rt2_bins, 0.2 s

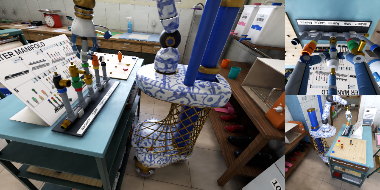R 409 259 1035, 20 -3 -98, 50 86 8, 24, tips 0 -18 144, 17 12 144, -18 11 146. Base. Camera 99 754 1235, 9 -81 -58, -99 -16 6

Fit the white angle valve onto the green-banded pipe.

0 128 128 127 128 127 128 240 128 128 128 128 128 128 128 128 128 128 128 128
